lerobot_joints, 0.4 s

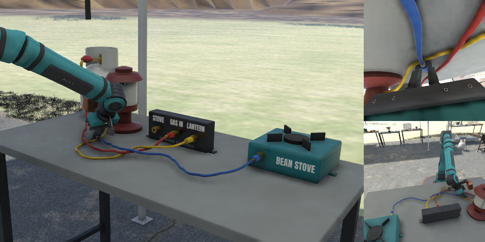R joints 28 6 114 43 66 -108, 663 -165 16, 31 54 -78, -87 50 0, 16. Base. Camera -694 -1003 521, 91 33 -27, 35 -94 3
{"j1.pos": 28.1, "j2.pos": 5.7, "j3.pos": 114.1, "j4.pos": 42.7, "j5.pos": 66.0, "j6.pos": -108.4, "grip.pos": 15, "forward.pos": 0.0, "left.pos": 0.0, "turn_left.pos": 0.0}

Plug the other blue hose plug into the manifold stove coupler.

{"j1.pos": 29.0, "j2.pos": 3.6, "j3.pos": 112.3, "j4.pos": 42.2, "j5.pos": 66.8, "j6.pos": -103.2, "grip.pos": 0, "forward.pos": 0.0, "left.pos": 0.1, "turn_left.pos": 0.0}
